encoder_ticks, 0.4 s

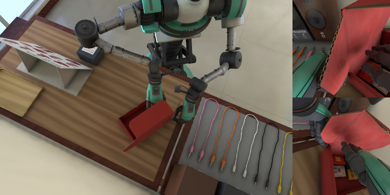R joints 112 77 -106 138 50 -72 76, 456 -229 100, 3 0 -100, 99 -14 3, 30, tips 55 104 74, 27 144 97, 4 153 102, -18 145 98, -40 123 85. L joints 61 4 -56 91 25 -77 67, 547 -152 77, -5 -41 -91, -100 7 2, 0, tips 14 -43 123, 21 -54 126, 4 -53 125, -13 -56 122, -28 -58 110. Torso joints 183. Base. Camera 720 -365 975, -32 9 -94, 19 98 3
3326,2930,842,3623,2613,1224,2918,30,55,104,74,27,144,97,4,153,102,-18,145,98,-40,123,85,2747,2097,1410,3086,2334,1176,2809,0,14,-43,123,21,-54,126,4,-53,125,-13,-56,122,-28,-58,110,183,0,0,2048

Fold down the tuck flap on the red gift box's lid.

3346,3008,866,3682,2592,1191,2926,30,55,104,74,27,144,96,4,153,102,-17,144,98,-40,122,85,2803,2021,1387,2910,2410,1257,2730,49,16,-11,123,22,-75,126,4,-75,125,-13,-76,121,-28,-78,109,184,0,0,2048
